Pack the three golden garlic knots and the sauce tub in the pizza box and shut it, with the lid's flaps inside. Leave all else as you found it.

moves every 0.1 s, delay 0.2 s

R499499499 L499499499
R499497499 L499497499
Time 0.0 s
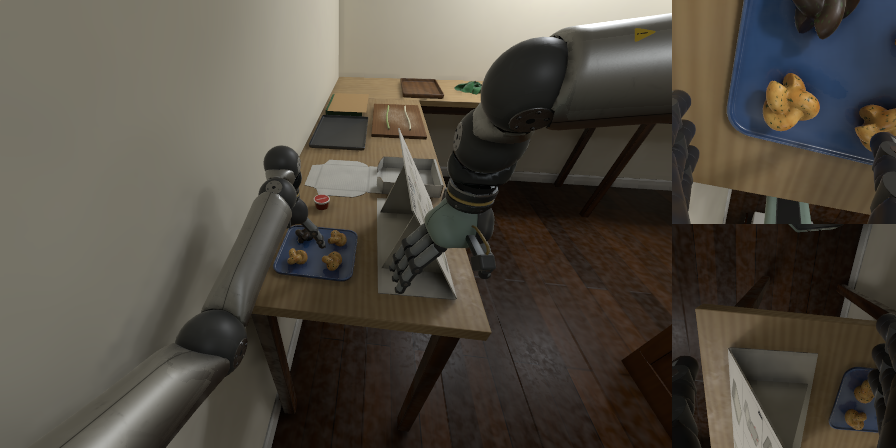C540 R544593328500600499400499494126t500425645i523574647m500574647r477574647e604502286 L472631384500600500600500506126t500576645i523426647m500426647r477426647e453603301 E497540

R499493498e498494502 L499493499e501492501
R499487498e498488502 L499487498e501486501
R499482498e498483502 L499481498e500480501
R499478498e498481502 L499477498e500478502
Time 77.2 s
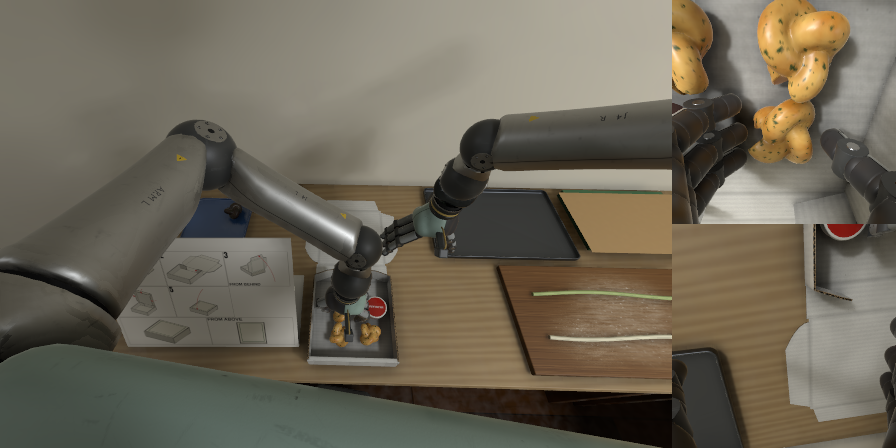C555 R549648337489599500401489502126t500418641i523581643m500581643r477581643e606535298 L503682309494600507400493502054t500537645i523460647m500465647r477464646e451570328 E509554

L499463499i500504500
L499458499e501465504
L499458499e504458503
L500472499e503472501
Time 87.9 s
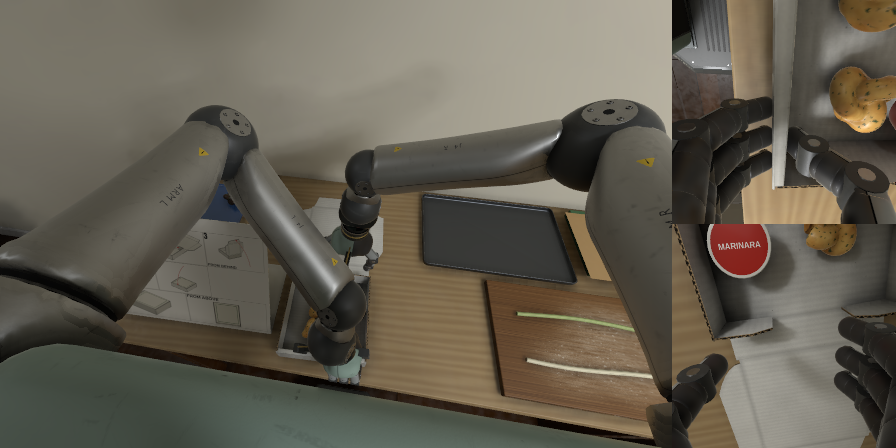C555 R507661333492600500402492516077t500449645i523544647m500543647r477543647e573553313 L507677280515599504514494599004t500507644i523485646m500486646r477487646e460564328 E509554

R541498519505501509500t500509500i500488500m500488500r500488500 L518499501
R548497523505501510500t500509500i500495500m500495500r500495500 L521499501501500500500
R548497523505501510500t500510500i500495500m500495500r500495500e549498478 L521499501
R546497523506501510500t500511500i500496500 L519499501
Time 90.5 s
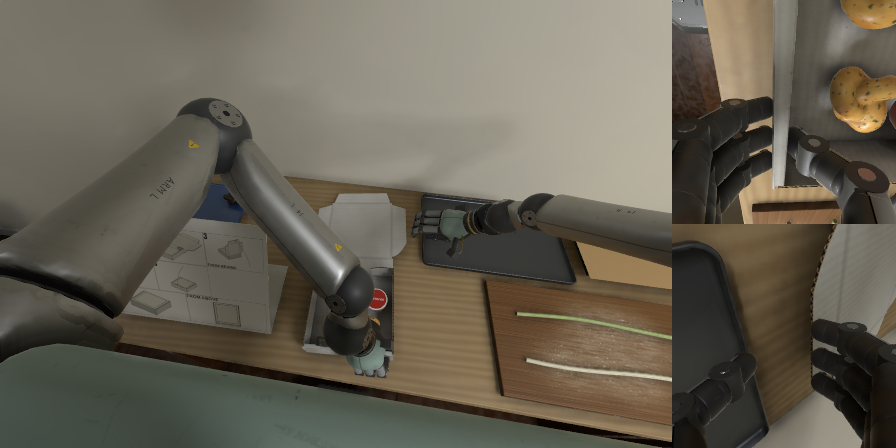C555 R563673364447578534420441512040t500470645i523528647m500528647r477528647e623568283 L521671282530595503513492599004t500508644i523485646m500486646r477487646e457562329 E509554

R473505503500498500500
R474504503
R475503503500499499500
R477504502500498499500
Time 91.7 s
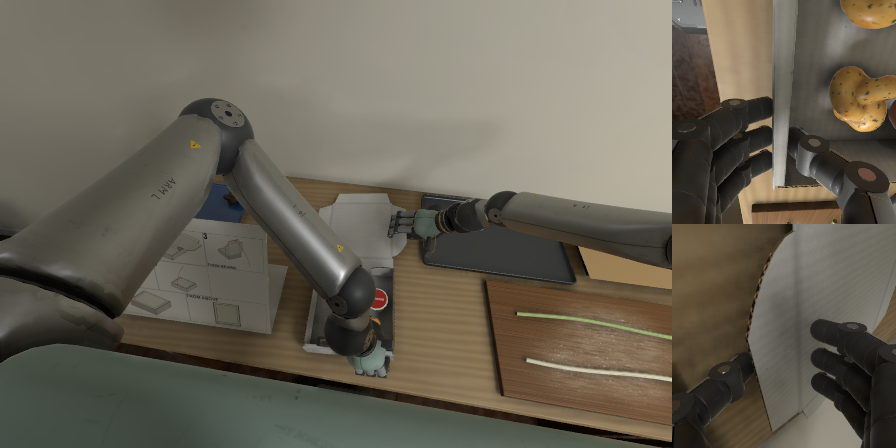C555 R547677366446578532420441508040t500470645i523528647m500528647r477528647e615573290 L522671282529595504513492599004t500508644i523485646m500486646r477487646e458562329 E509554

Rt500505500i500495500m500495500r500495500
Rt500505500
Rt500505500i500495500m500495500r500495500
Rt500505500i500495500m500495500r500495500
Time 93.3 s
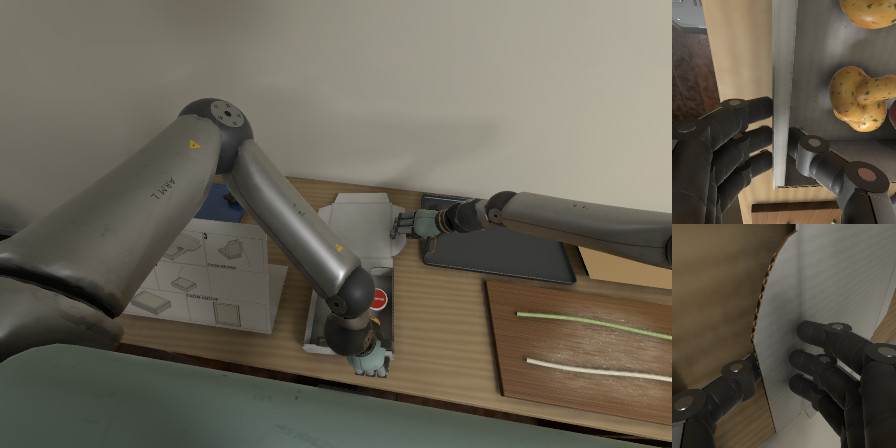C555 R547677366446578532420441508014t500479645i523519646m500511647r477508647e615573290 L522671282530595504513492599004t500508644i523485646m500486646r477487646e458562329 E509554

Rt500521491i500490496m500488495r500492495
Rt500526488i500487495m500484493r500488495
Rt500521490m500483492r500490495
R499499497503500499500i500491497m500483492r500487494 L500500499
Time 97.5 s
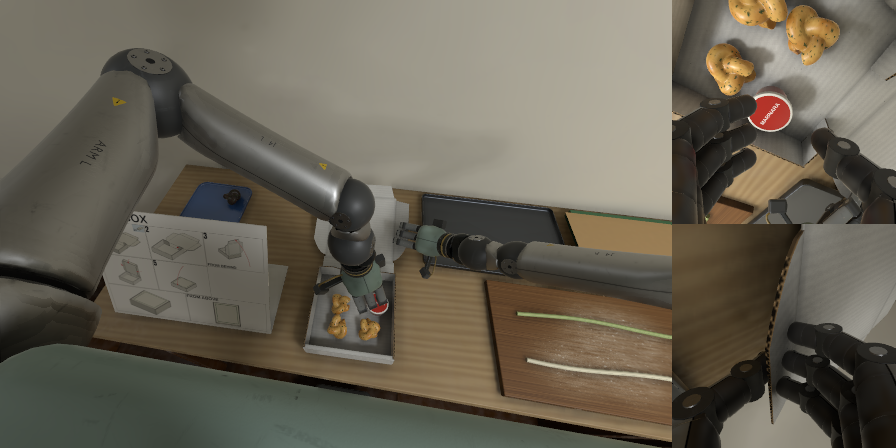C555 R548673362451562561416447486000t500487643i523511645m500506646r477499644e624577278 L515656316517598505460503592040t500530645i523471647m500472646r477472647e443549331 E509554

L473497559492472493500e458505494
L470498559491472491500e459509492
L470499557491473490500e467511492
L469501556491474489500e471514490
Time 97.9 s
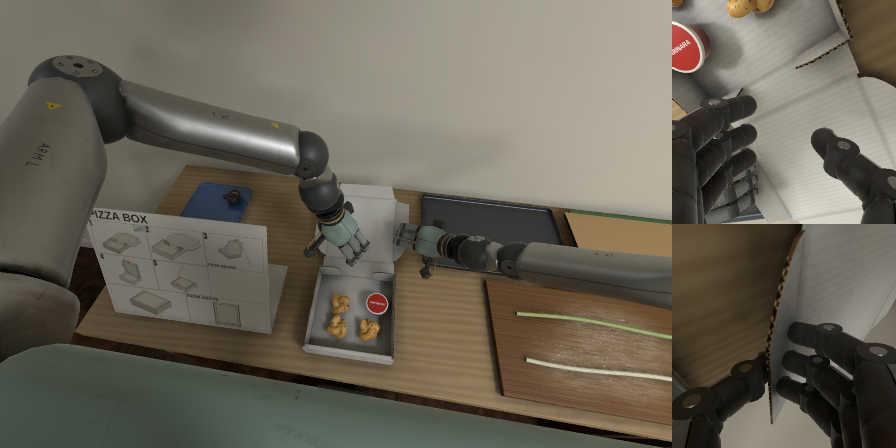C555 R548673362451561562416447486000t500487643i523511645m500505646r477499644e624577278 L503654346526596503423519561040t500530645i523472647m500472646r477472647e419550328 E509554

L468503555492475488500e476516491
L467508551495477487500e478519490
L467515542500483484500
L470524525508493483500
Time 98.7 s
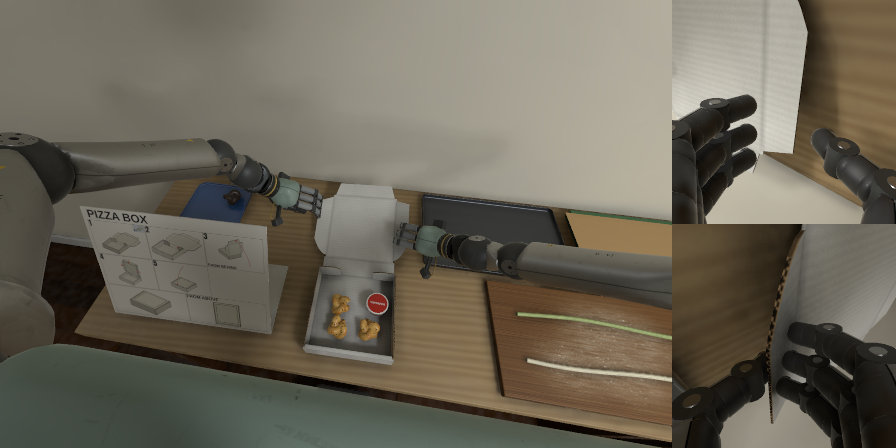C555 R549673362451562562416447486000t500487643i523511645m500505646r477499644e625577277 L479668379563575520423557530040t500530645i523472647m500472646r477472647e394570313 E509554

L500502498
L503499498501501500500
hold
R500499499
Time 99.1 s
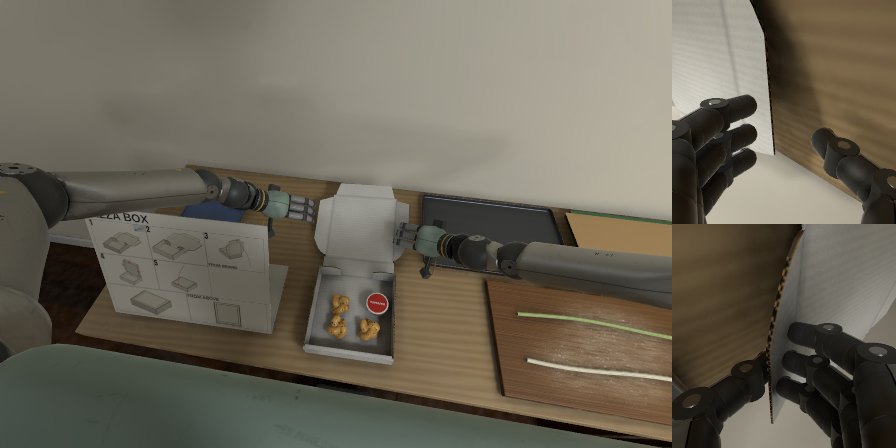C555 R548673362451562561416447486000t500487643i523511645m500505646r477499644e625577278 L476672379567570524427558535040t500530645i523472647m500472646r477472647e392574311 E509554

hold
L504501498499500500500
L511504498498500500500
L517505499497501500500
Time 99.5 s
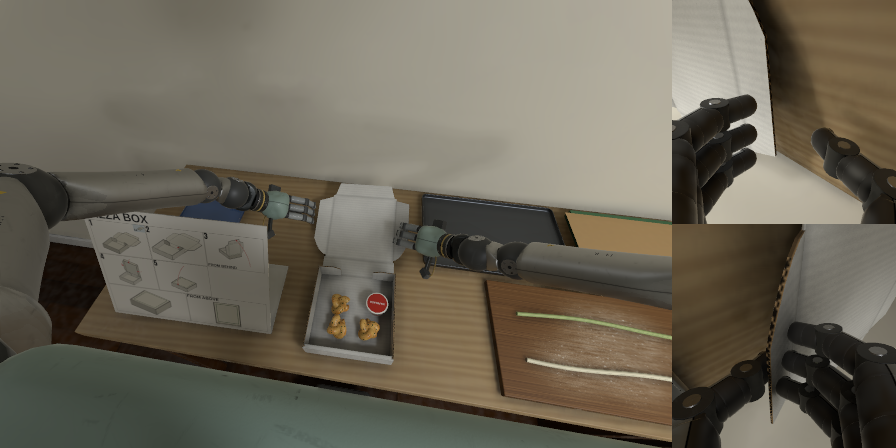C555 R548673362451562562416447486000t500487643i523511645m500505646r477499644e625577278 L476672379568570524427558536040t500530645i523472647m500472646r477472647e391574311 E509554

L518506499496501501500
L518506499496501501500
L518506498496501501500
L513505498
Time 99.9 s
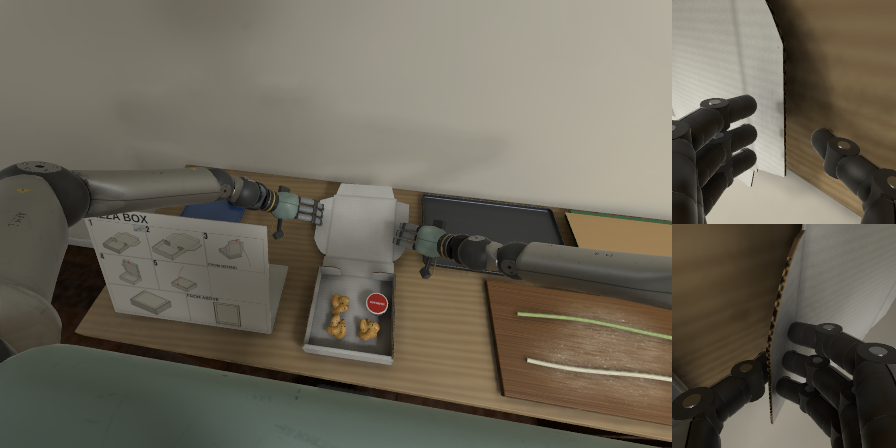C555 R548673362451562561416447486000t500487643i523511645m500505646r477499644e624577278 L483675379567571520427560534040t500530645i523472647m500472646r477472647e396576313 E509554

L506502498
L501499499500500500500
hold
hold
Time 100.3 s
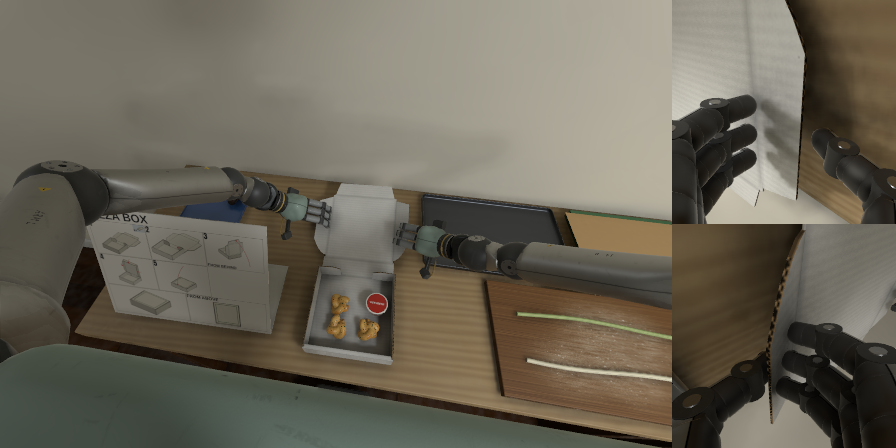C555 R548673362451562561416447486000t500487643i523511645m500505646r477499644e624577278 L488677378567572517427560533040t500530645i523472647m500472646r477472647e401578316 E509554

hold
hold
hold
L500499498
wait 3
L500499499t500496500i500504500m500503500r500503500
Lt500495500i500505500m500505500r500505500
Lt500495500i500505500
Lt500495500i500505500m500505500r500505500
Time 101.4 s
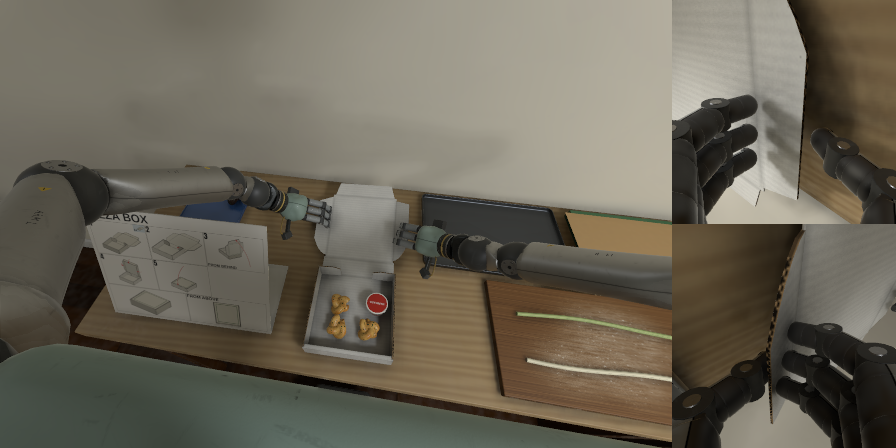C555 R548673362451562561416447486000t500487643i523511645m500505646r477499644e624577278 L488677378567572517427560533038t500529645i523473647m500473646r477473647e401578316 E509554

Lt500495500i500505500m500504500r500505500
Lt500495500i500505500m500504500r500505500
Lt500495500i500505500m500504500r500505500
Lt500495500i500505500m500504500r500505500
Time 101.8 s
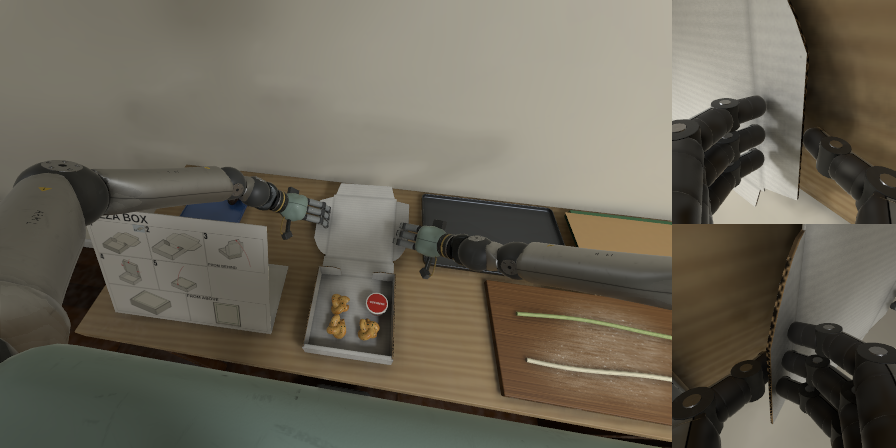C555 R548673362451562561416447486000t500487643i523511645m500505646r477499644e624577278 L488677378567572517427560533025t500522645i523480647m500479646r477480647e401578316 E509554

Lt500499500i500505500m500504500r500505500
Lt500501500i500501500m500504500r500505500
Rt500519491i500490496m500484492 Lm500504500r500505500
Lm500504500r500505500
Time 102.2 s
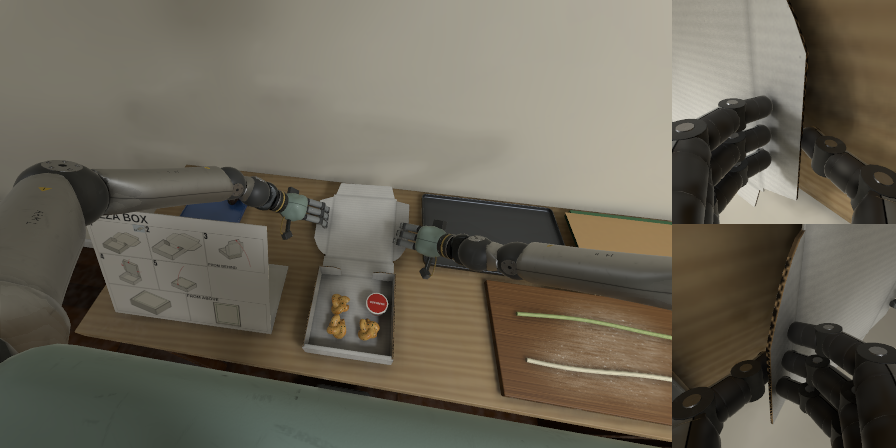C555 R548673362451562562416447486000t500487643i523511645m500505646r477499644e625577278 L488677378567572517427560533019t500521645i523483647m500484646r477485647e402578316 E509554

Lm500504500r500505500
Lm500505500r500505500
Lm500505500r500505500
Lm500499500r500505500
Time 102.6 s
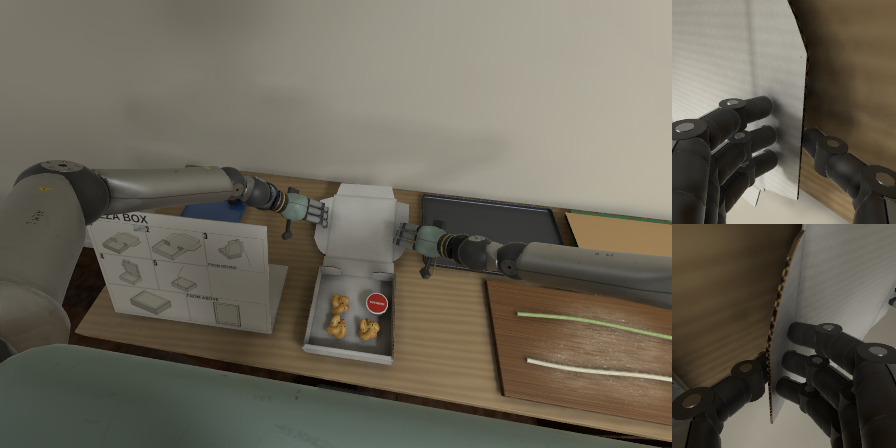C555 R548673362451562562416447486000t500487644i523511645m500505646r477499644e624577278 L488677378567572517427560533016t500522645i523483647m500488647r477491647e402578316 E509554

Lt500489496i500506498m500504498r500504498
Lt500479491i500511496m500509495r500508495
Lt500472487i500514494m500513494r500512493
Lt500476489r500512494
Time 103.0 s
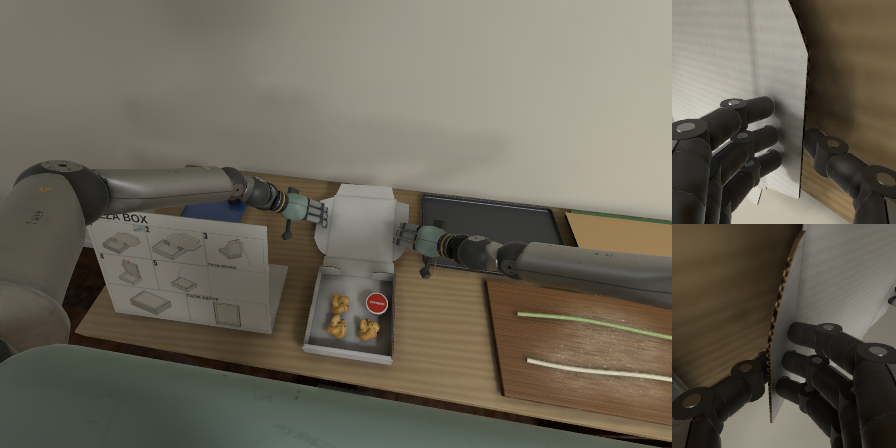C555 R548673362451562562416447486000t500487644i523511645m500505646r477498644e624577278 L488677378567572517427560533011t500519644i523486646m500490646r477493646e401578316 E509554

R499501500496501498500 L501500500498499504500i500513495m500512495r500512495
R499504502488502495500 L502502502493498510500m500513495e521489514
R499506505482503493500 L504503504490497514500
R500508505480503492500 L505503505490496516500m500512495r500512494
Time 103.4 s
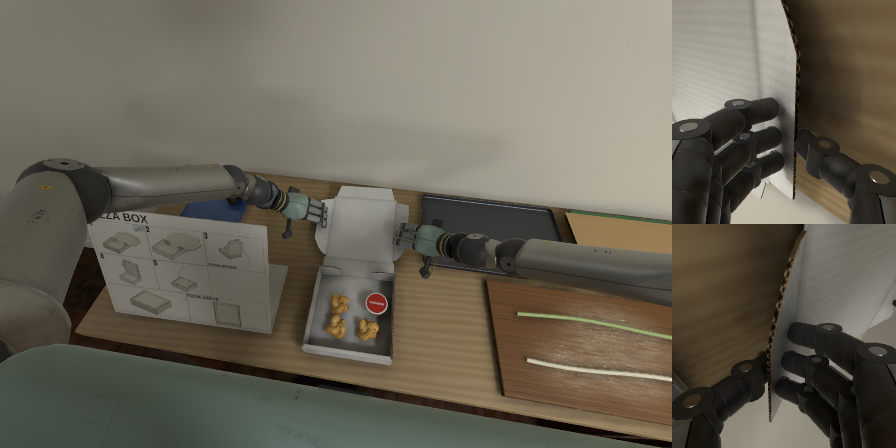C555 R548675362454568557415449491000t500487644i523511645m500505646r477498643e623575281 L488677379563577514423558529004t500514643i523489645m500492645r477495645e405576319 E509554

R500508504480503491500 L505503504490496516500
R500506503480503491500t500521490e468488533 L504502503490496516500
R498504502483503489500e465488532 L504501501494496517500
R496501501490502484500t500522489i500493497m500486493e464490529 L505499500501497519500
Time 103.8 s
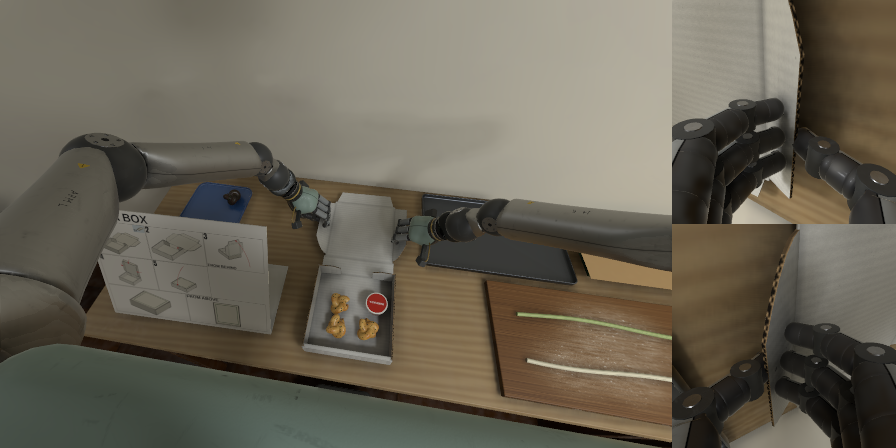C555 R548679364464586535409459509001t500486645i523509644m500504646r477499643e613570292 L490680380544590503411543516003t500514643i523491644m500493645r477496645e420572325 E509554

R493499499495501481500e461491528 L506499498505498520500
R492498499496501480500i500496499r500491496 L507498497507499520500
R490498499497500483500 L509500496506499517500t500480490i500507497r500513494
R487497501498500489500 L513500497504499511500
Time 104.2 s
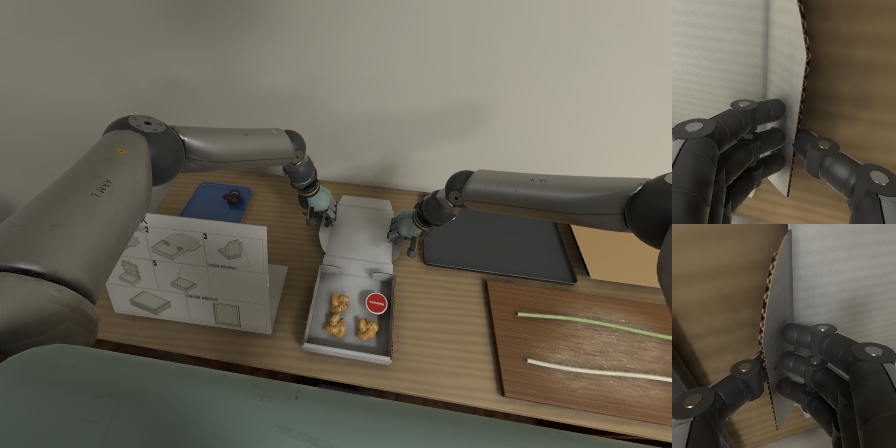C555 R547680365484595527403480514000t500486645i523507643m500504645r477500644e603567300 L492680380521598507403520514003t500514643i523492644m500494645r477495645e431568328 E509554

R485497501498500494500 L515501497502499505500
R485497501499500498500 L514502496501500502500i500504499
R485498501t500523488i500500499m500489495 L513503495t500480490i500501500m500506497
R486499501i500498498m500491495 L514504495
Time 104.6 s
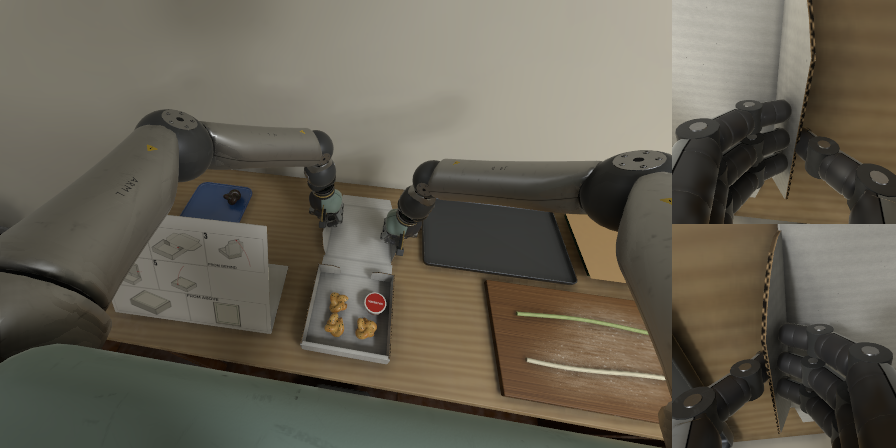C555 R543679365499597525401495514000t500486645i523505643m500502645r477499644e590565307 L495679381507599512401505514000t500514643i523496642m500497643r477498644e442567330 E509554

R488499501 L512504496499500499500
hold
Ri500499500m500491495r500488493
L504505497
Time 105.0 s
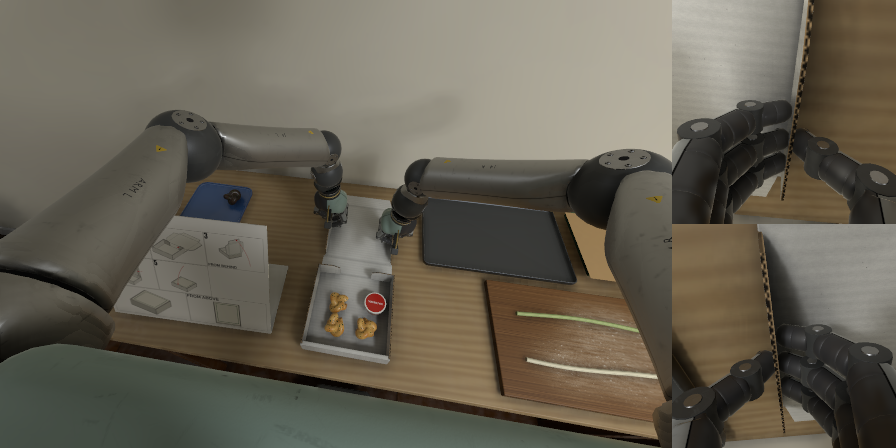C555 R541679366500597525401496514000t500486645i523503641m500501645r477501645e587566308 L498679380506599513401504514000t500512642i523496643m500497643r477497645e445567330 E509554

hold
hold
hold
R490498501500500506500t500514494m500495498r500493497 L502505497t500483492i500501500m500508497r500513494
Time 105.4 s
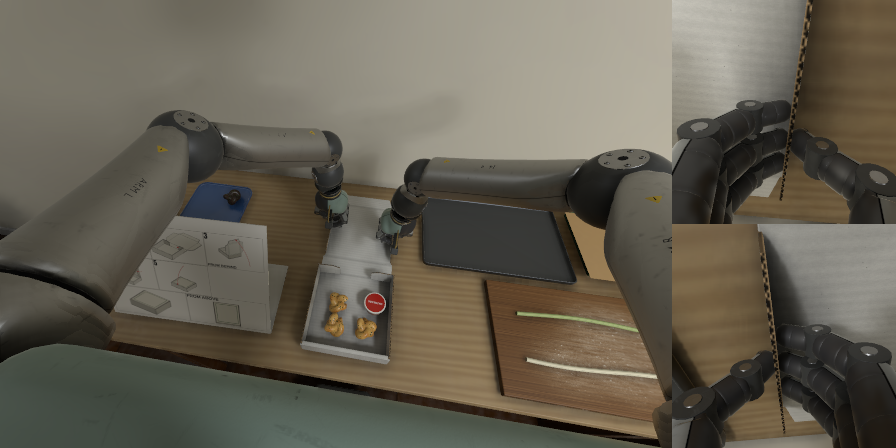C555 R541679366500597525401496514000t500486645i523503642m500502645r477501645e587566308 L498679380506599513401504515000t500512642i523496643m500497643r477497645e446567330 E509554

R487497501499500510500t500502499m500499500r500499500 L501505498
R487496501499499512500t500499500i500501500m500501500r500500499 L501505497
R487496502499499512500r500500499 L501505497
R489497502499499512500t500502499i500502500m500502500r500501500 L500505497
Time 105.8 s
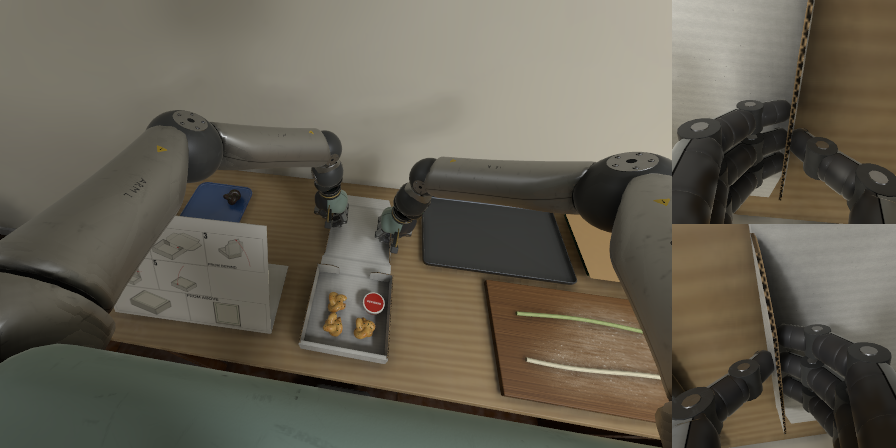C555 R538679366490597523402487514002t500482646i523503642m500502645r477502645e590566307 L498679380506599513401504515000t500512642i523496643m500497644r477496645e445567330 E509554

R488498502499499513500i500502500m500502500r500502500
R488499501501499516500t500503498i500505500m500505500r500504500 L500505497
R488501501502499519500t500501498i500512503m500512501r500512501e519513487 L500505497
R490503501502499518500t500498497i500517504m500518501r500518501e514514489 L499505497
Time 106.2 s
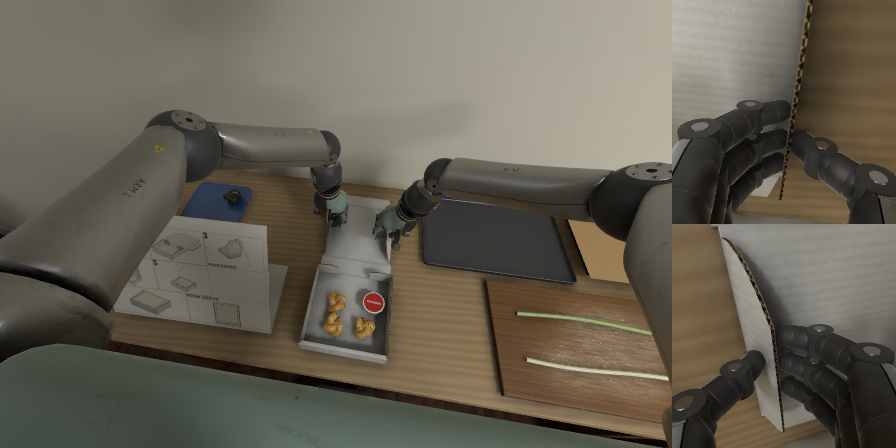C555 R536678367477595522405473514009t500476647i523505642m500503645r477503645e594568305 L498679381506599513401504515000t500512642i523496643m500497644r477496645e445567330 E509554

R491506501502499514500t500499497r500516502 Lt500483493r500514493
R491509500502499509500i500509502m500510501 L499505497
R491510500502500507500
R492507500501500505500i500501501r500502500
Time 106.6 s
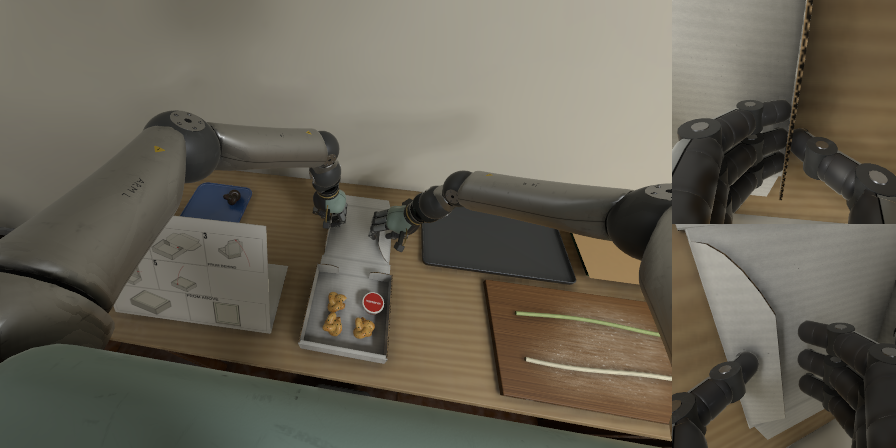C555 R533680368458587524412454513032t500471644i523521645m500521646r477521646e601573300 L497679381506599513401504515000t500512642i523496643m500496644r477496645e444567330 E509554

Rt500501500
Rt500499501i500500501m500501500r500501500
Rt500499502
Rt500498502 L502505497t500487494m500507497r500511495
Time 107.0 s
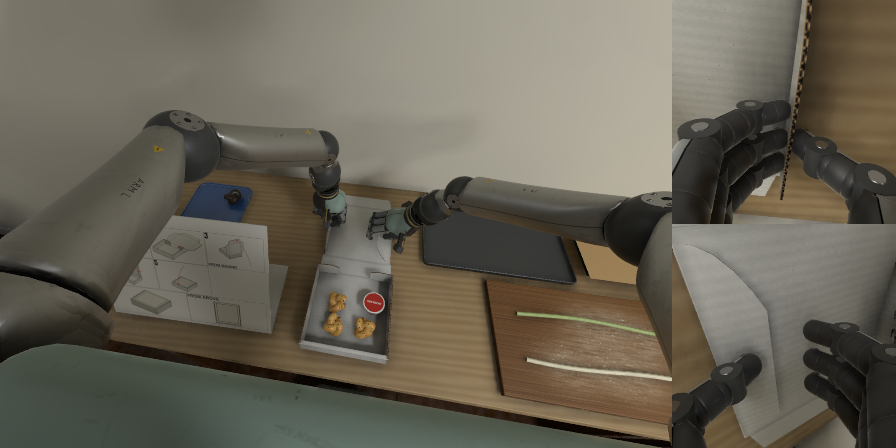C555 R533680368455586524414451513030t500475642i523523646m500522647r477522647e601575299 L497679381506599513401504515000t500512642i523496643m500496644r477496645e444567330 E509554

Rt500497503 L504505497498500496500t500496498i500501500m500502499r500504498
L507504497497501493500t500501500i500499500m500499500r500499500
Rt500496503 L508503498497501492500
Rt500496503 L509502498497501492500i500498500m500498500r500499500
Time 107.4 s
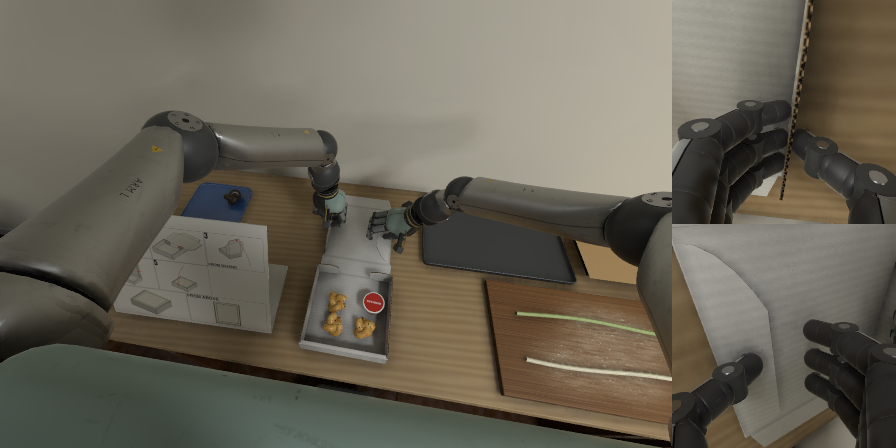C555 R533680368455586525414451513030t500475643i523523647m500523647r477523647e601575300 L498679381510599512401508515000t500513643i523496643m500496644r477496645e443568330 E509554

Rt500495503 L510499499497501491500t500499500i500498500r500498500
L510498499498501491500t500501499i500496500m500496500r500496500
L509498499498501491500t500505500i500490502m500490501r500490501
Rt500494503 L510499500498502490500t500510500i500486502m500485502r500484501
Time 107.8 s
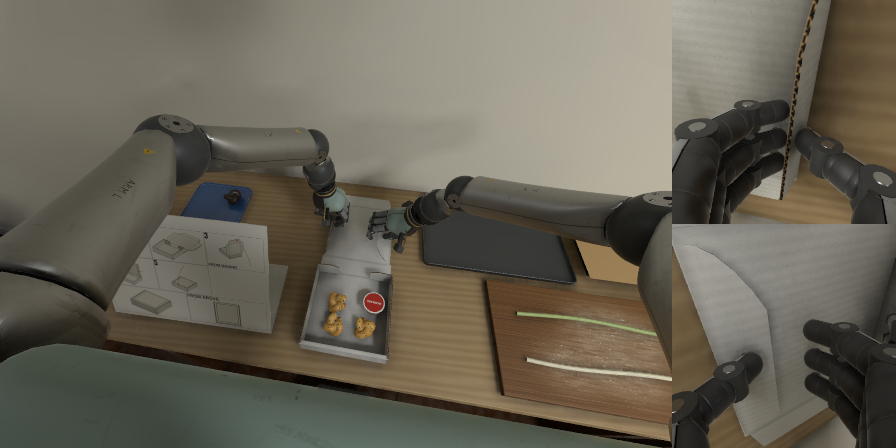C555 R533680368455586524414451513031t500475645i523523647m500523647r477523647e602574300 L501679381520598508403519515006t500518644i523494643m500494644r477494645e439569330 E509554

Rt500494502 L510500500497502486500t500510500i500487502m500486502r500486501
Rt500494502 L509503499497501482500t500508501i500491502r500490501e482512496
L507506499497501483500t500505501m500495501
Rt500493502 L507508498498501487500
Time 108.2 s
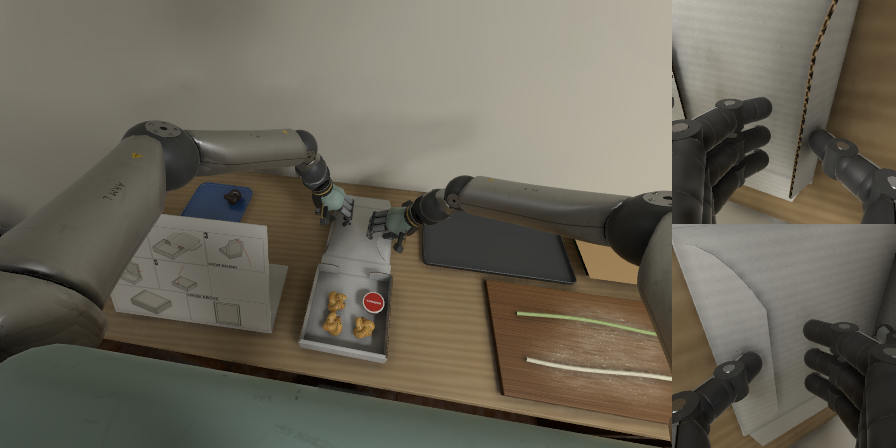C555 R532680368455586525414451513031t500474645i523523647m500523647r477523647e601574300 L504678381537593504408536515032t500530644i523480645m500480646r477479646e433571329 E509554

L507510498499501491500
L508512497499501493500t500499501i500499500
Lt500498502
Rt500495501 Lt500498502
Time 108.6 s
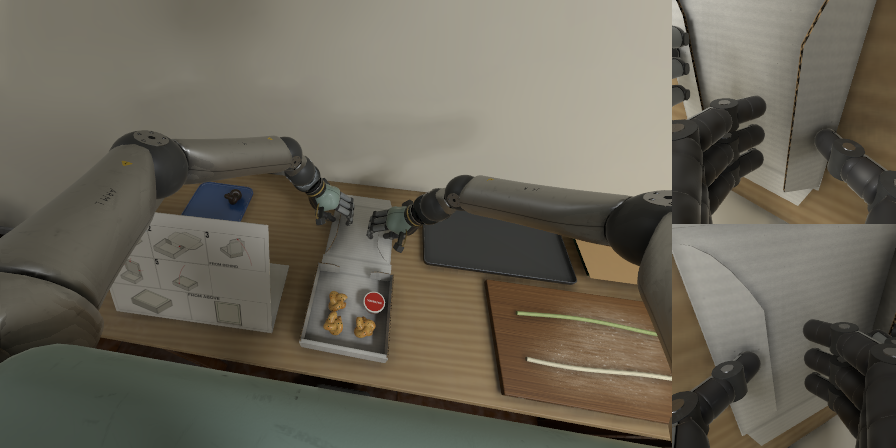C555 R533679369456586525413452513033t500472645i523523647m500523647r477523647e602574301 L505679382547588503413546515036t500532643i523478646m500478646r477478646e431574328 E509554

L509510496t500498503
R498506499500500501500 Lt500498503
R499501499499501496500
R501495499498502490500 Lt500498502
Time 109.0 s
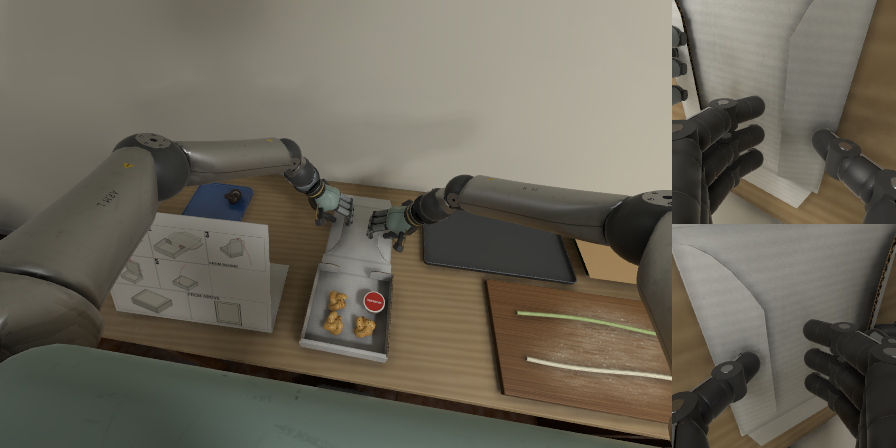C555 R533679369456586525413452513033t500473645i523523647m500523647r477523647e602574301 L505679382547588503413546514034t500530645i523477646m500478646r477478646e431575328 E509554

R503493499497501483500 L506507496499501496500
R506494499497501479500t500498500
R507493497497500482500t500499500 Lt500505502
R509490496497500486500t500501500 Lt500506502
